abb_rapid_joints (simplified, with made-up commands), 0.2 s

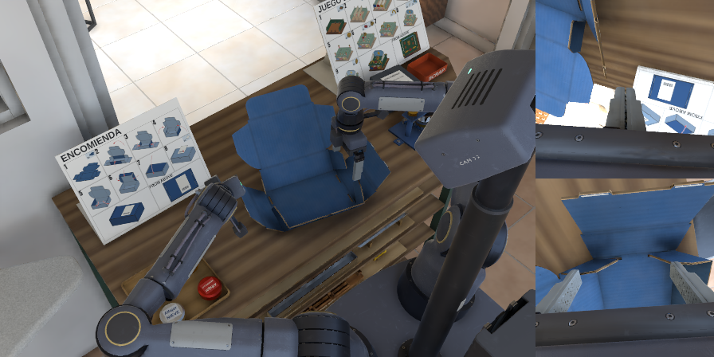R joints 47 59 76 99 -72 89 -29, 465 -233 89, -5 1 -100, -96 26 5, 109. L joints 49 68 83 115 -110 53 64, 550 103 134, 63 -39 -67, 24 92 -31, 0. Torso joints 540. Base. Camera -222 480 1150, 55 -36 -76, -59 -81 -3
T_ROB_R: MoveAbsJ [47.0,58.8,76.4,98.9,-71.9,89.4,-29.0], v10, fine, tool0;
T_ROB_R: g_MoveTo 109.1;
T_ROB_L: MoveAbsJ [49.1,68.0,83.1,114.5,-110.0,52.9,64.4], v10, fine, tool0;
T_ROB_L: g_MoveTo 0.4;
Set_torso [540.0];
Set_base [0.0,0.0,0.0];

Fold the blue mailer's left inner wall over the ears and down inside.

T_ROB_R: MoveAbsJ [47.2,59.1,76.1,99.2,-72.1,89.0,-28.9], v20, fine, tool0;
T_ROB_L: MoveAbsJ [47.8,70.6,80.7,115.5,-114.8,53.8,66.5], v150, fine, tool0;
T_ROB_L: g_MoveTo 0.0;
